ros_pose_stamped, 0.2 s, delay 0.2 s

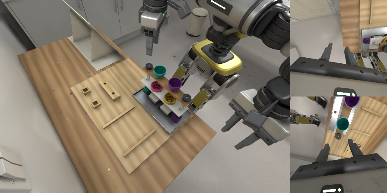R 404 27 1099, 0 0 -100, 73 68 0, 60. L 357 388 1042, 18 10 -98, -13 -98 -12, 40. Base. Camera 627 380 1398, -28 -49 -83, -89 46 3
right_pose: {position: {x: 0.4039, y: 0.0274, z: 1.0992}, orientation: {x: -0.400, y: -0.917, z: 0.001, w: 0.002}}
right_gripper: {position: 0.0598}
left_pose: {position: {x: 0.3570, y: 0.3883, z: 1.0424}, orientation: {x: -0.992, y: 0.072, z: -0.088, w: 0.056}}
left_gripper: {position: 0.0399}
base: {forward: 0.0000, left: 0.0000, turn_left: 0.000}

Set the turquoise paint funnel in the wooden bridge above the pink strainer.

right_pose: {position: {x: 0.4126, y: -0.0076, z: 1.1100}, orientation: {x: -0.400, y: -0.917, z: 0.002, w: 0.002}}
left_pose: {position: {x: 0.3569, y: 0.3884, z: 1.0424}, orientation: {x: -0.992, y: 0.072, z: -0.087, w: 0.057}}
